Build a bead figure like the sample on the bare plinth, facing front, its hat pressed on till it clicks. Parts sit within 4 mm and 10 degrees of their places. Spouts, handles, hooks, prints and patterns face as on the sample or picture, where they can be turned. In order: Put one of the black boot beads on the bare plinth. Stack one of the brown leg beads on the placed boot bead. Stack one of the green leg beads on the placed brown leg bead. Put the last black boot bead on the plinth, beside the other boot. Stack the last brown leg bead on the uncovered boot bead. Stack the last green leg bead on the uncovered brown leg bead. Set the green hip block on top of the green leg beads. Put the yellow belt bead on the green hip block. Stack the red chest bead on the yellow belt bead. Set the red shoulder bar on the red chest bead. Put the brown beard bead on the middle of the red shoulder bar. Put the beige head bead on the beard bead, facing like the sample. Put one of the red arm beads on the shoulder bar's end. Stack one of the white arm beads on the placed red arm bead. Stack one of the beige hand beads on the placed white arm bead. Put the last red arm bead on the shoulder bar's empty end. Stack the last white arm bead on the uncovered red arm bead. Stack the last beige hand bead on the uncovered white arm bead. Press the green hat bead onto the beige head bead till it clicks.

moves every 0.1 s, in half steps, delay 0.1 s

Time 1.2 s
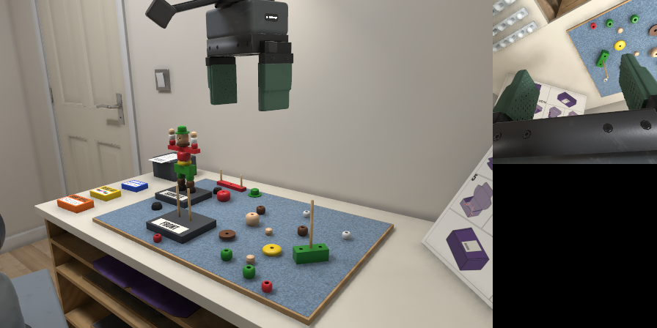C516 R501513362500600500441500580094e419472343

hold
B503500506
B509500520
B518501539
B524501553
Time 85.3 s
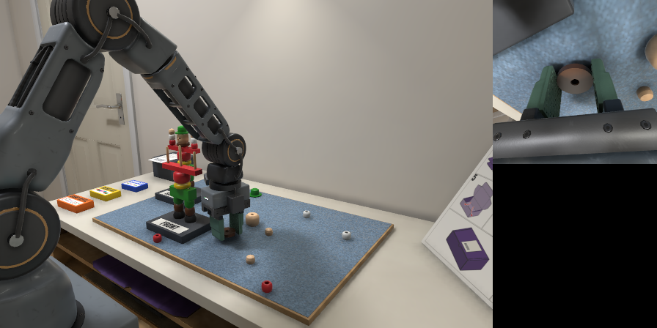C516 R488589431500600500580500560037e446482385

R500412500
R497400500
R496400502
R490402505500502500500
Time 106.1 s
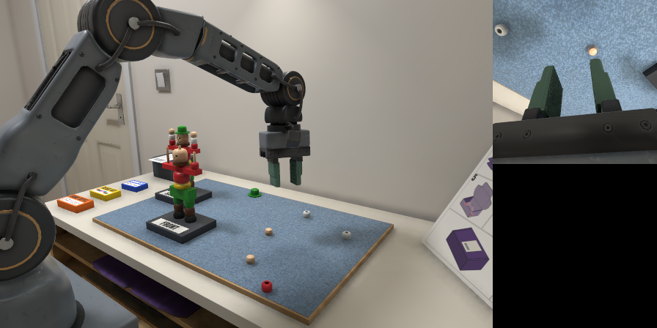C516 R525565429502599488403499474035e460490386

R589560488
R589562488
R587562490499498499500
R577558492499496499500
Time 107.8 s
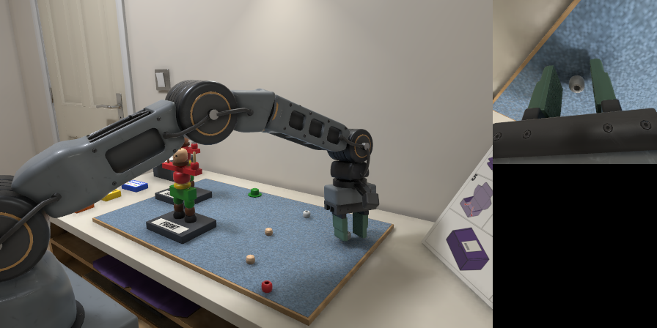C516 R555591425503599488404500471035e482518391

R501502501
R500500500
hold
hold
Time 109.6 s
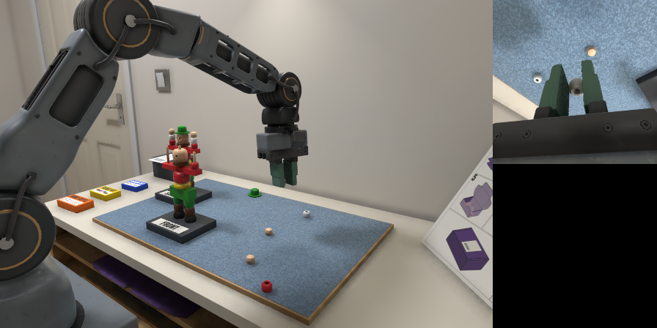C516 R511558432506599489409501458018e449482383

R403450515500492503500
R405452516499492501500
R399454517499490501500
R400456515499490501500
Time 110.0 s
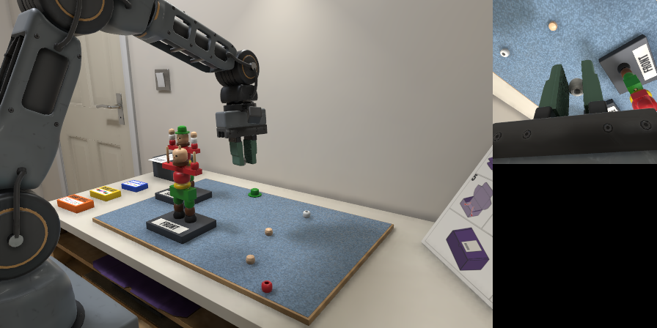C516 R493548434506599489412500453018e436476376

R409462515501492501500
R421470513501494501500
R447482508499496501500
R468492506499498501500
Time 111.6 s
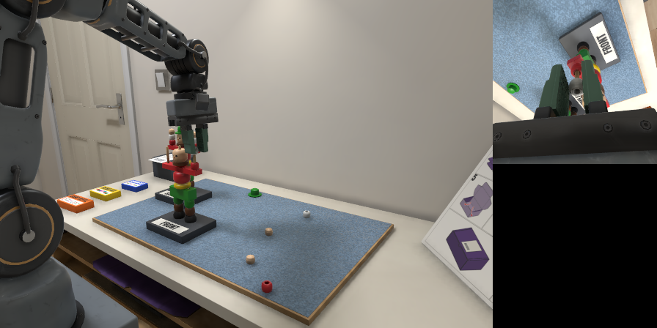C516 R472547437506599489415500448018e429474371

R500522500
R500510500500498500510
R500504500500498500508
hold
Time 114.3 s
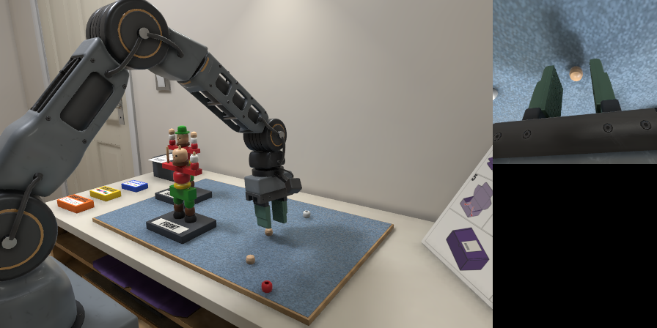C516 R513586431507599490420500440034e458490389

hold
R499504501
R499512501
R497524500
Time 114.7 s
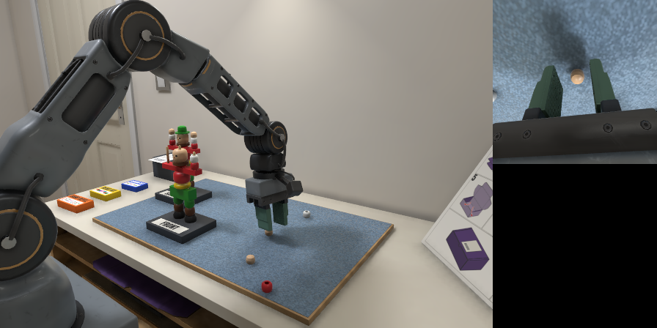C516 R513588431507599490420500440034e458491390

R499528499500500500479
R500522500
R500512500
hold
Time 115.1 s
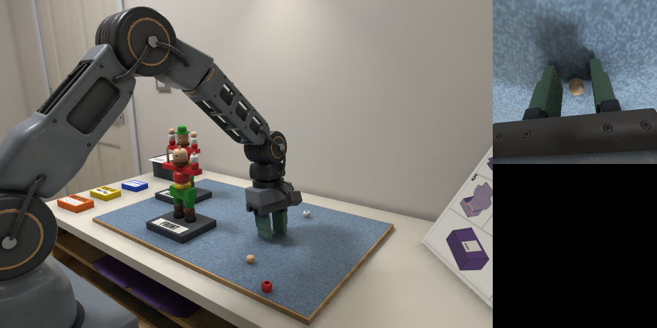C516 R513593431507599490420500440034e459492391

hold
hold
hold
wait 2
R497484500
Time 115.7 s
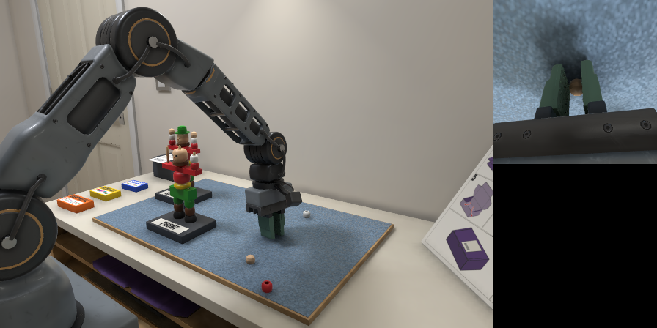C516 R513592431507599490420500440017e459492391

R493464502
R479440502
R465422503500498500500
R452414505
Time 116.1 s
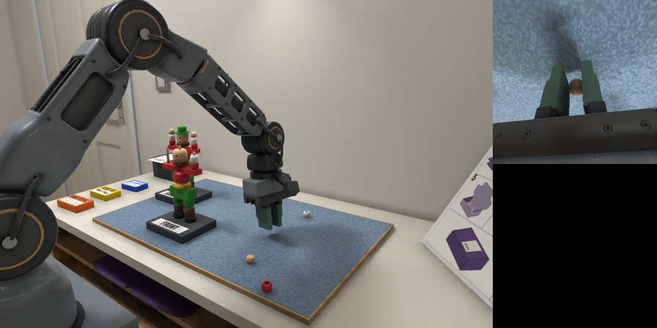C516 R510583432507599490420500440017e453486387

R448418507500496500500
R444422509
R439424507499496501500
R437426507
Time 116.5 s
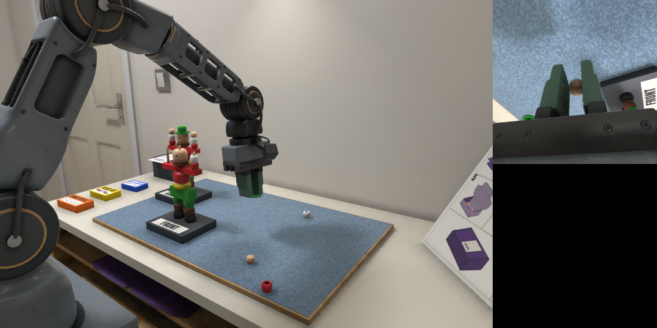C516 R498564433508599491422501438017e441479380

R434428508499496501500
R431430508500496500500
R430434509501496501500
R435444509500496503500
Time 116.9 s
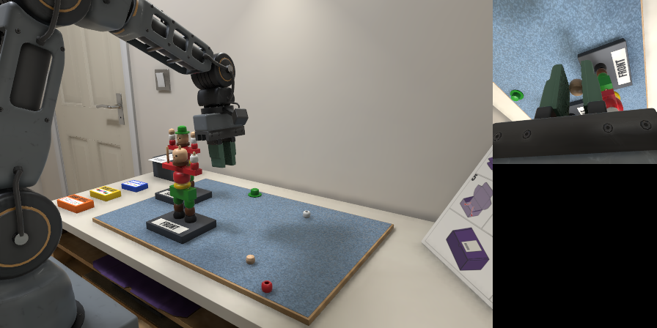C516 R483548435509599491424501435017e431474372

R442456510499496501500
R456474506
R473492503
R490500502
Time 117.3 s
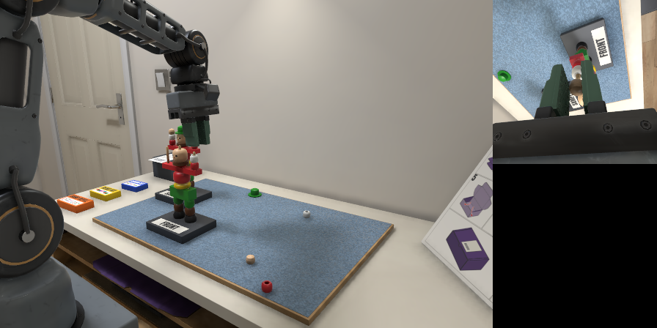C516 R472540436508599491425500434017e427473369

hold
hold
hold
R506510503501500501500
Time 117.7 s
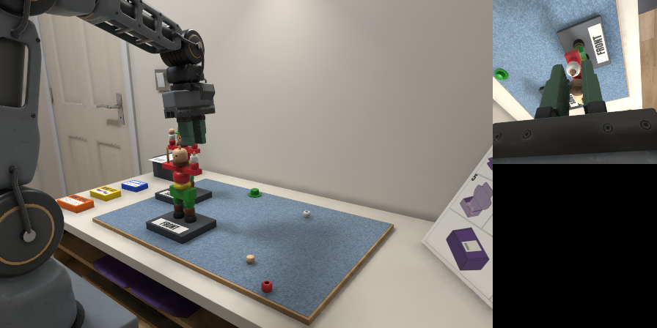C516 R471541437508599491425500434017e427473369

R511518502
R509518502
R503512500
R500508500
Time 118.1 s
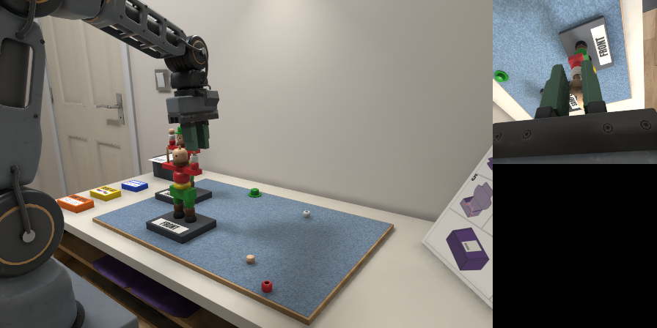C516 R472544437507599491425500434017e428473370

R500508500
R500510500
R500508500500500500510
R500504500500500500508
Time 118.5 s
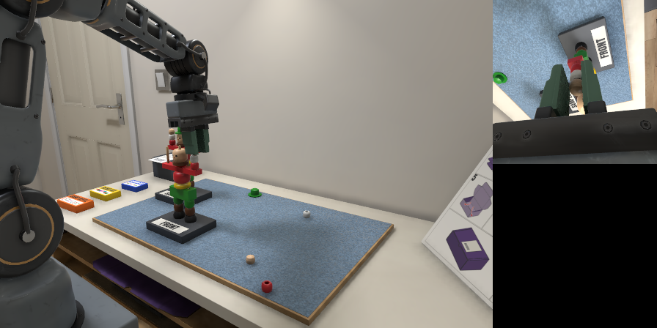C516 R472546437507599491425500434017e428473371

hold
hold
hold
hold
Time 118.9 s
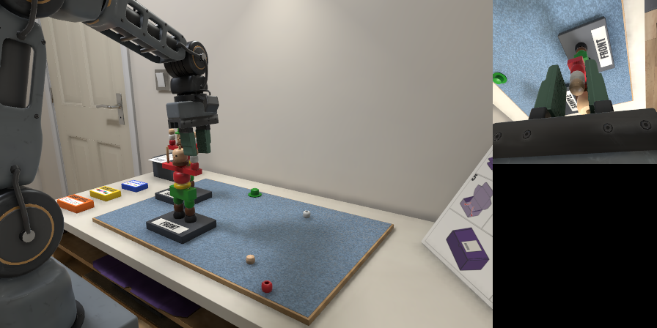C516 R472546437507599491425500434025e428473371

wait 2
R505488491
R513478480501498501500
R529494456
R543520434503496503510
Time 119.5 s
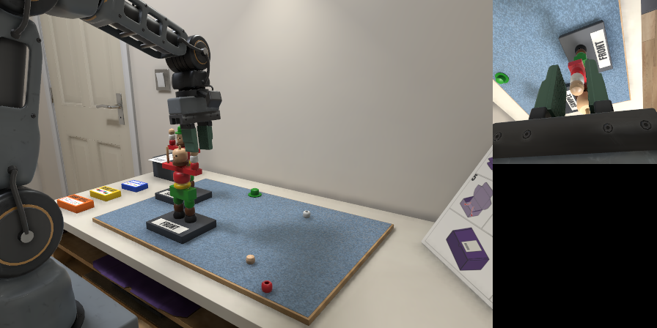C516 R476544432507599492426500433025e427473368

R549538425503496503500
R549548425503496503500
R546554428503496503500
R545556430503498503500
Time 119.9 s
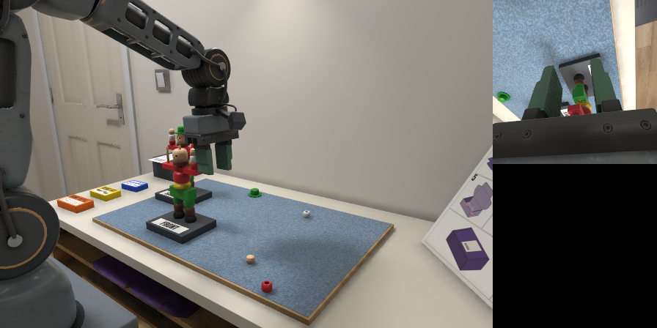C516 R486554416504600495428500431035e428472364

R543558431501498501500
R543560434501496501500
R545564433503496503500
R543564434
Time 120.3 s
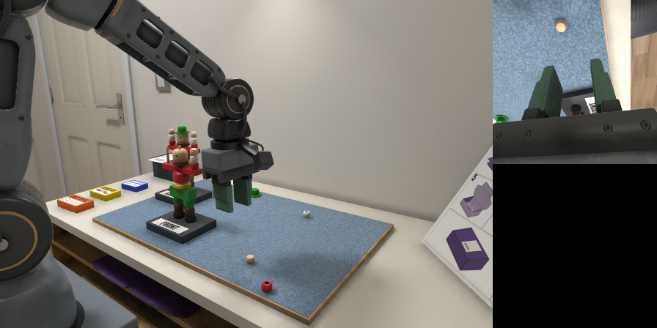C516 R496567401502600498430500429035e433473364

R542564436501498501500
R542566436503496503500
R538560443
R532552453500498500500
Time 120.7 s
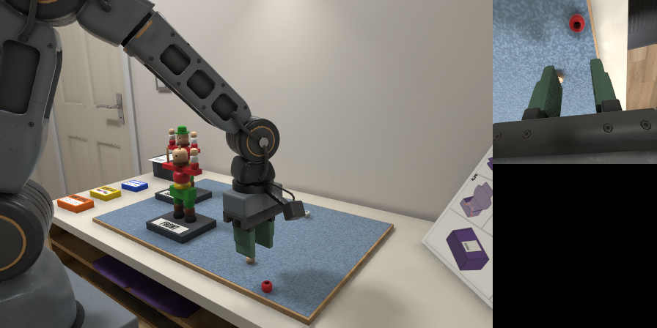C516 R505581387500600500431500428035e445476365

R520538469500498500500
R512526481
R505512494
R501502499500500500500
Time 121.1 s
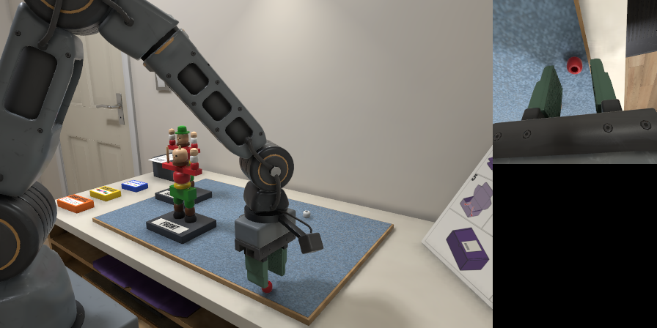C516 R508588382500600500432500427035e450478365

hold
R500500500
hold
R501510501
R501518501
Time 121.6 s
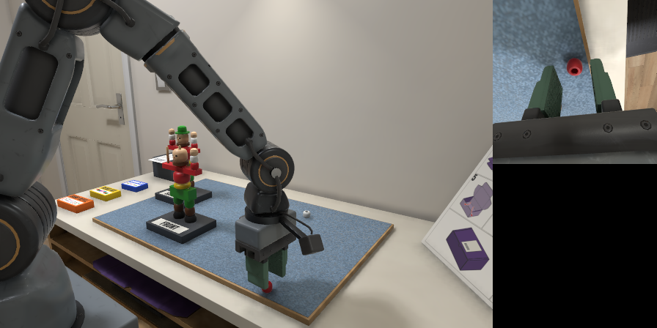C516 R508588382500600500432500427035e451479365

R500522503
R499520501500500500479
R500514500
R500508500
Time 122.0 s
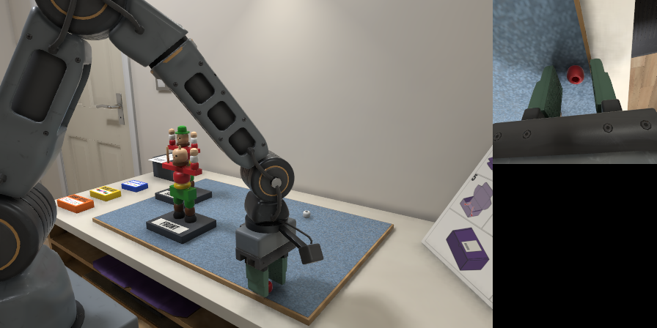C516 R508592382500600500432500427035e454480366

R499504499
hold
hold
hold
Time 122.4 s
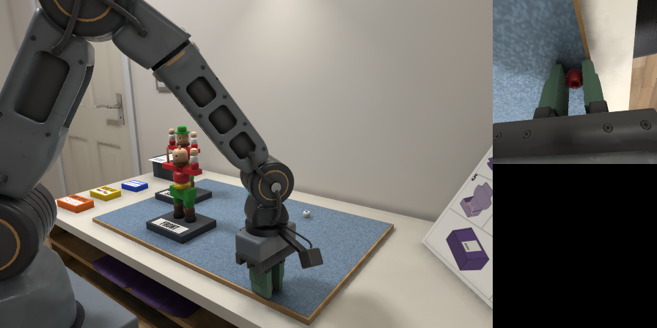C516 R508593382500600500432500427018e454480366

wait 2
R497484503
R495462509
R483440522
R469424537500498500500
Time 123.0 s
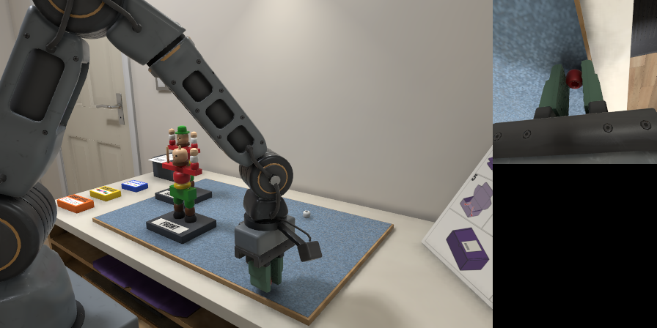C516 R507588383500600500432500427018e448477365

R459420549
R456424555
R453430558500498503500
R451432561
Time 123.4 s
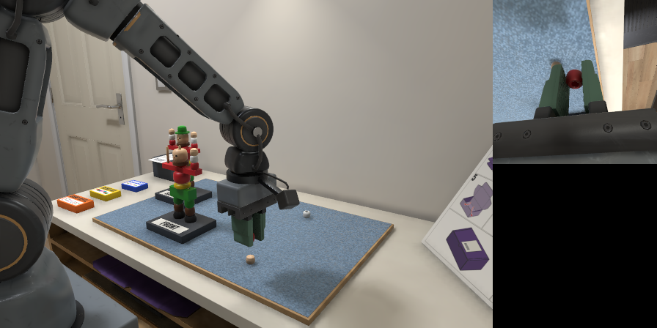C516 R498570394501600500432500426018e433473363

R448436564501498501500
R448438566501496501500
R448440566
R445442569500498500500
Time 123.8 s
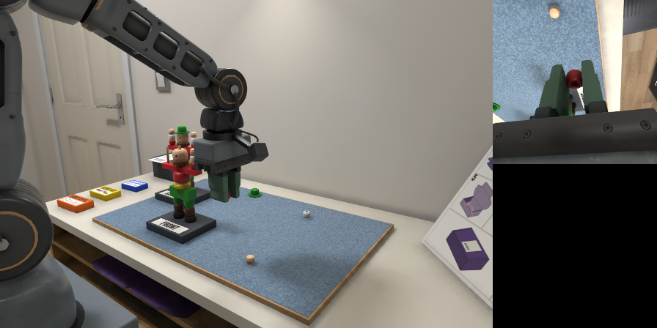C516 R487556408500600500434500425018e425472360

R444446571500498500500
R444448571501498501500
R443452572501498501500
R441454574501496501500
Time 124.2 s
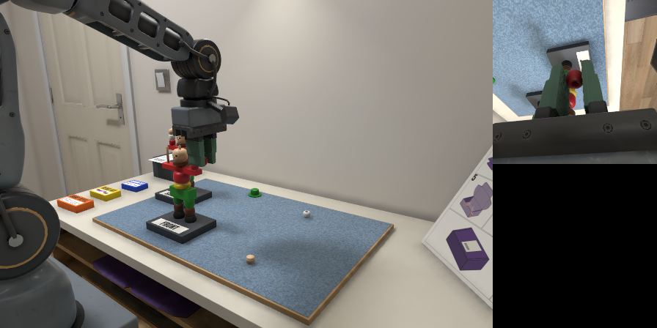C516 R474544423500600500435500424018e423472360

R440458575
R439464577499498501500
R438474581499498501500
R439486580501498501500
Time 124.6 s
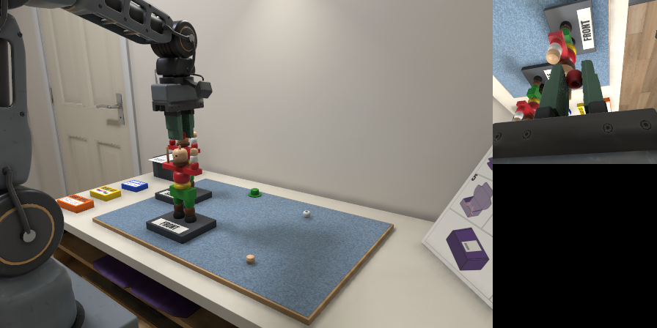C516 R461535440500600499437500423018e424472366

R447510568501498501500
R459530552501498501500
R478536531
R491528510
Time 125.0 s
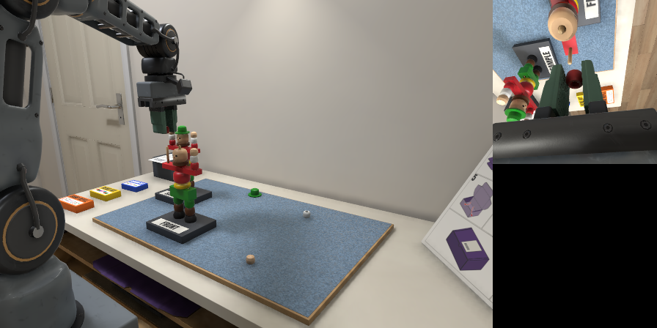C516 R450538453500600500438500422018e425474374

R499516501
hold
hold
hold
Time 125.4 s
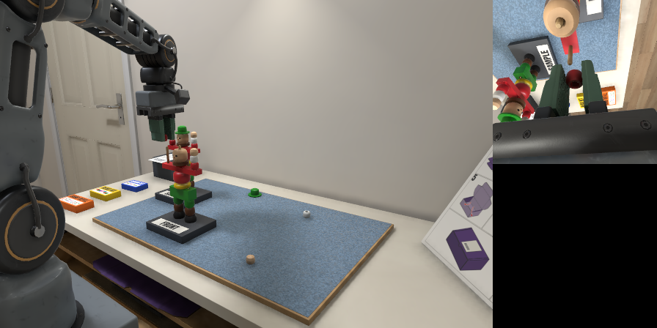C516 R450541454500600500438500422018e426474375

R506508500
R511516502
R510516501
R503512500
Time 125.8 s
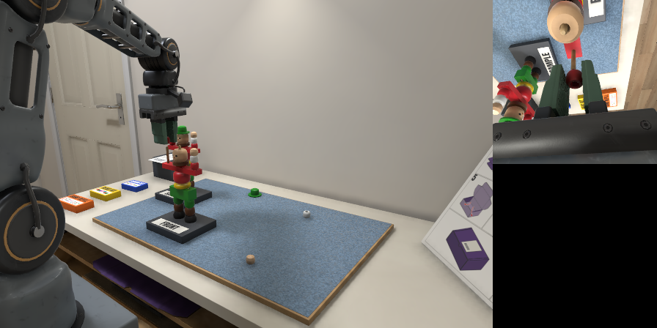C516 R452544454499600500438500422018e426474376

R500510500
R500512500
R500522500
R500532500
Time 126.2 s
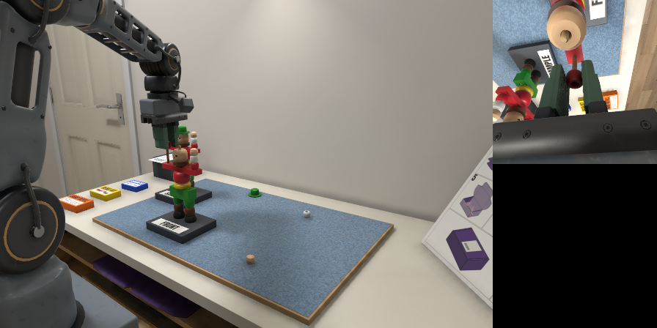C516 R452547454500600500438500422018e426475376

R500536500
R500534500
R499524499
R498510496500500500510
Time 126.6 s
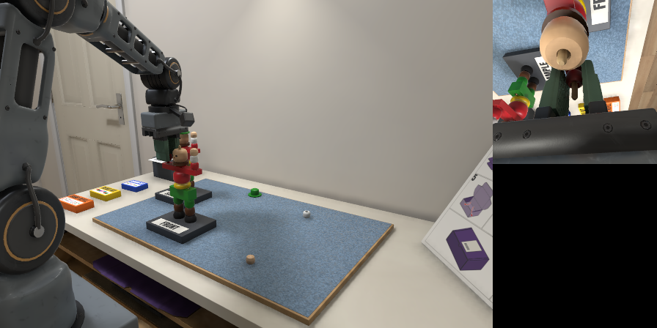C516 R452554454500600500438500422018e427475378

R499502499500500500508
R500500500
hold
hold
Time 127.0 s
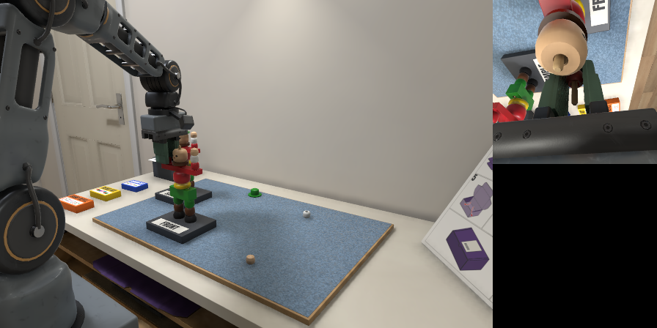C516 R451554454500600500438500422026e427475378

hold
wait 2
R503482500
R506462500
R523438502500498500500
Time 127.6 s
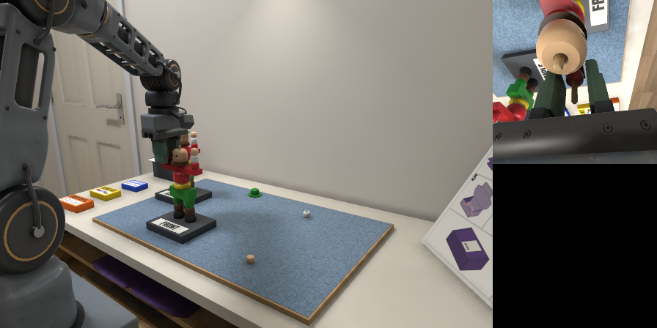C516 R452552454500600500438500422026e427475377

R545428503500498500509
R575450503500498500500
R595486505500496500500
R602514506
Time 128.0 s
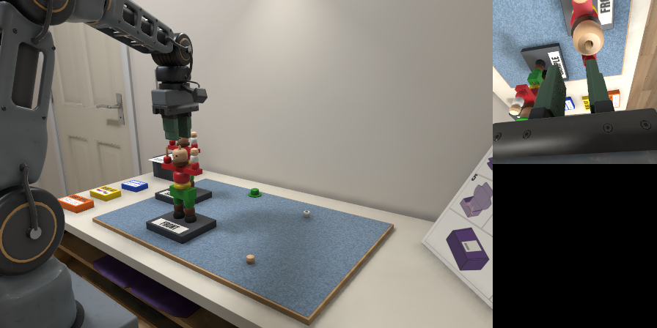C516 R464540454499600500439500421026e431476379

R601532505499498499500
R598546505499496499500
R595552505
R594556504501498499500
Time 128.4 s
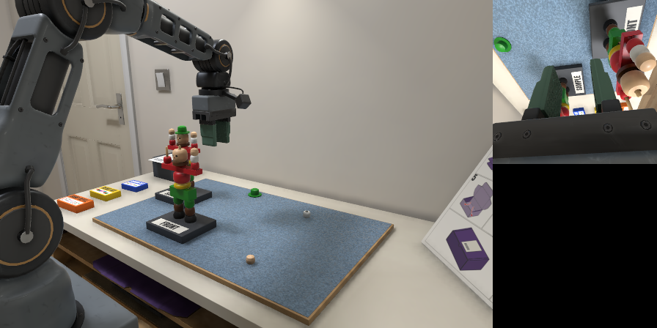C516 R486547455499600499441499419035e442482388

R589560505501498499500
R589564505501498499500
R587566505501496499500
R585570504
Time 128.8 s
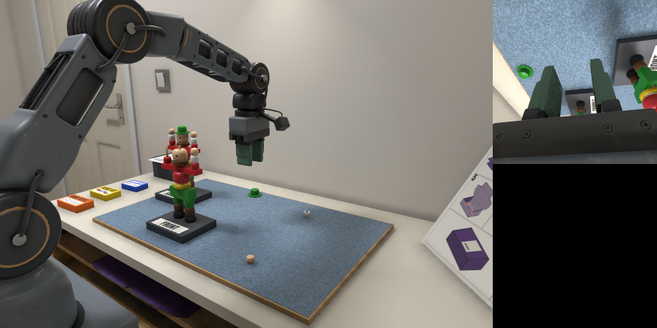C516 R506560456499600500443500418035e454491395

R585570504
R582570504500498500500
R580572504500496500500
R571570505
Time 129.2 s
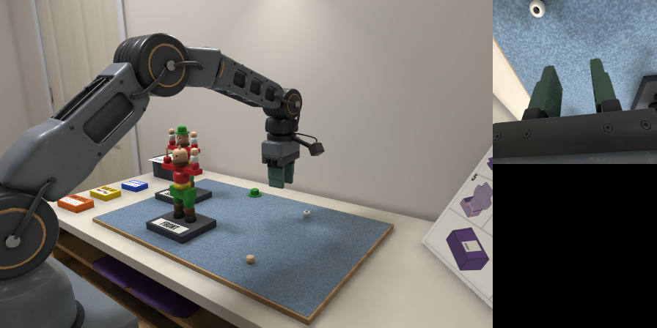C516 R524575457499600500444499417035e468507401

R558558504500498497500
R540542504
R523528502
R508514500
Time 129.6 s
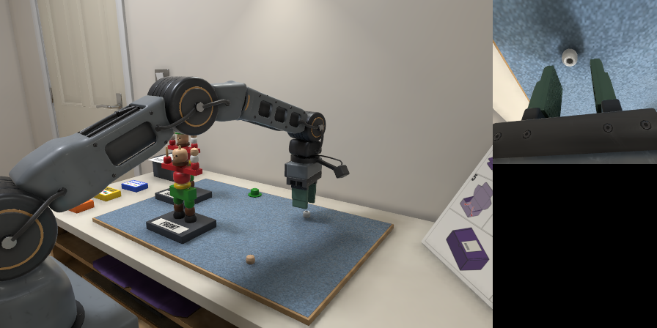C516 R535586458500600500446499416035e474519403

hold
hold
hold
R500510503
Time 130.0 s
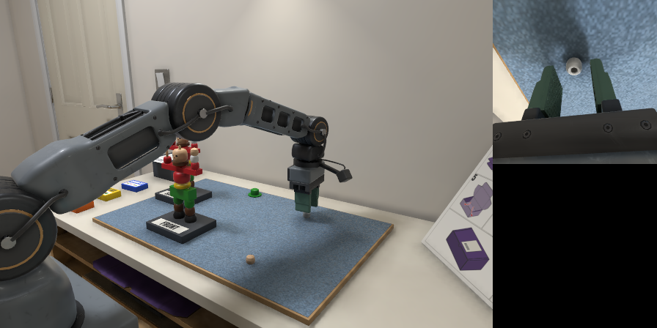C516 R536587458500600500445500416035e474519403

R503518503
R501522501
R500520500500500500479
R500516500
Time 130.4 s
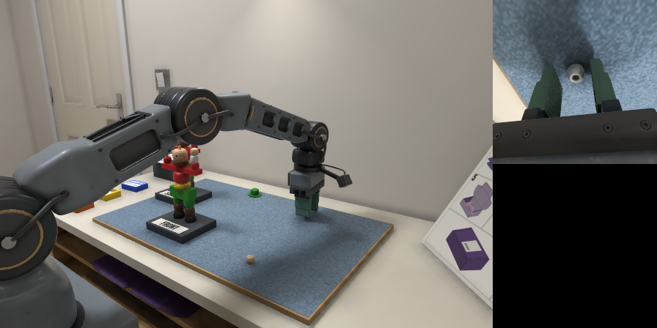C516 R536591458500600500446500416035e475521404

R500510500
hold
hold
hold
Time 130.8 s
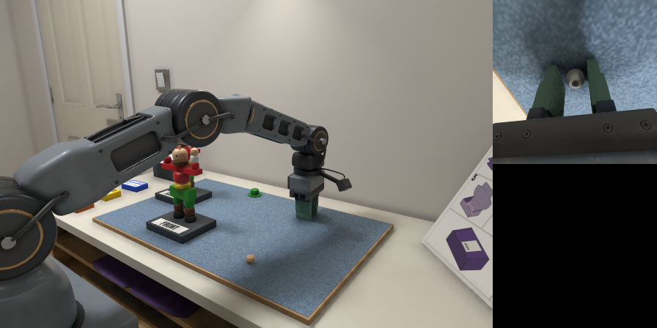C516 R536593458500600500446500416020e475522404

hold
hold
hold
R497484500
R490464499
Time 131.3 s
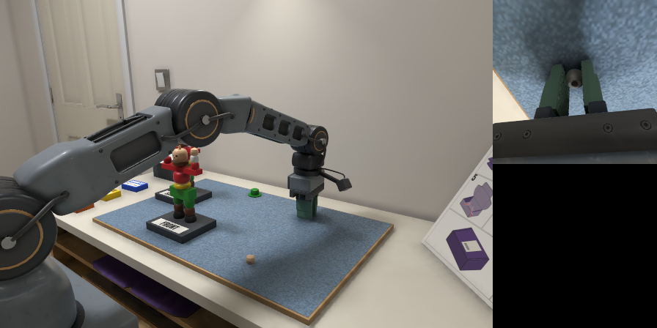C516 R536591458500600500446500416018e475521404

R469442499
R450426498500498500500
R435424498
R426430498500498500500
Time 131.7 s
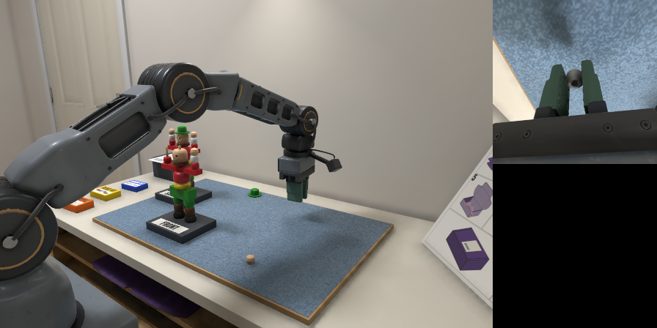C516 R526577458500600500446500416018e467506401

R422436497
R418438496500498503500
R415442496500496503500
R413446497
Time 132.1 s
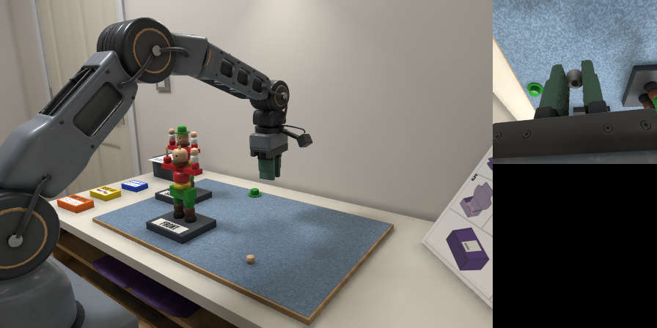C516 R508563457500600501448501415018e455492395

R411448498499498501500
R411450498499498501500
R409452496499496501500
R408454498
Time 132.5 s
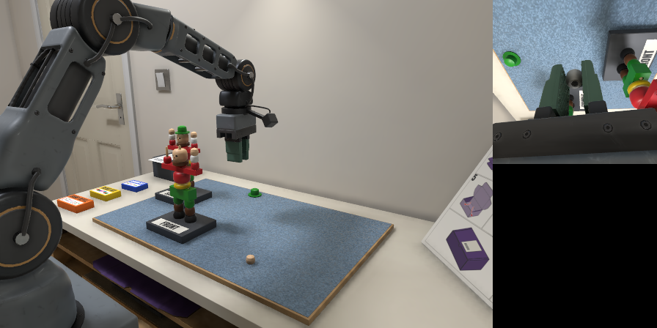C516 R489552456500600500450500414018e442482388

R408456498500498500500
R408460498500498500500
R405464498499496501500
R404466496
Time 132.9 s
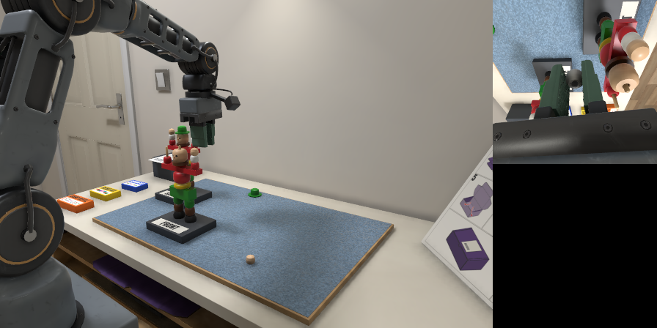C516 R468543456500600500451500413018e432477381

R413476497
R426486498501498501500
R449500500
R472508499
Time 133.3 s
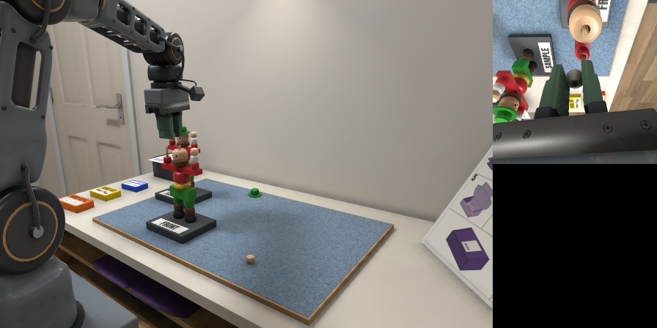C516 R452540455500600500453500412018e426474376

R489508501
hold
hold
hold
R504508496
